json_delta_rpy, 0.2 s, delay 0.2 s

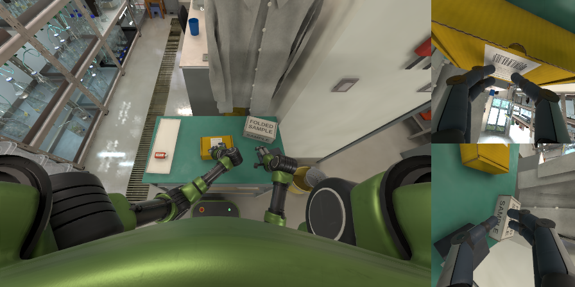R 422 -245 178, 79 22 -57, 55 16 82, 16, tips 0 -17 146, 12 15 146, -12 16 147. L 495 -8 94, 69 7 -72, -26 95 -16, 26, tips 0 22 145, 12 -22 147, -12 -21 146. Base. Head 0 63. Camera 94 -1 931, 45 0 -89, 0 -100 0

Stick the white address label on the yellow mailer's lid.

{"right": {"position": {"x": -1.0, "y": 0.1, "z": 0.5}}, "left": {"position": {"x": -9.6, "y": -0.3, "z": -15.2}}}
